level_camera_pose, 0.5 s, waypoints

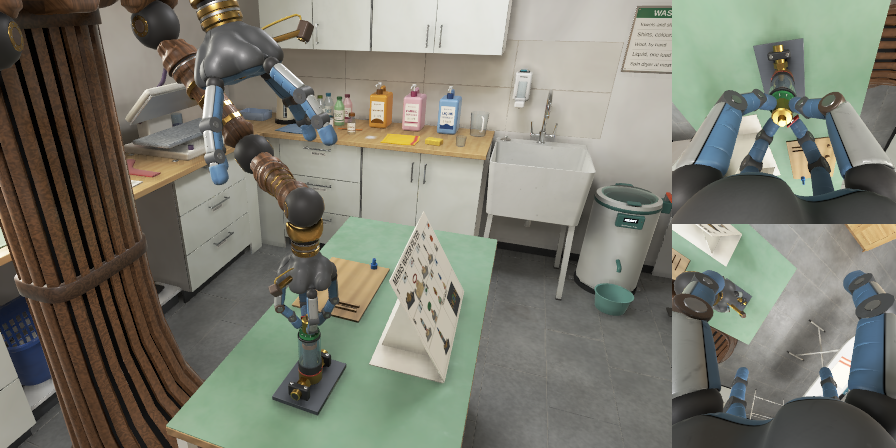R -102 200 679, 31 94 -15, -50 3 -87, 195, tips 0 -110 179, 109 0 179, 0 109 179, -109 0 179. L -67 656 864, 0 100 1, -97 0 -24, 27, tips 0 24 179, 28 0 179, -1 -23 180, -28 0 179. Base. Camera 847, 0 43 90, 100 0 0
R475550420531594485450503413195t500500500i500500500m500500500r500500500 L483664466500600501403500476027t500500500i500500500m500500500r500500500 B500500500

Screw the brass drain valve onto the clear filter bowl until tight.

L484664466500600500425500566009t500483490i473500486m501528483r528499485
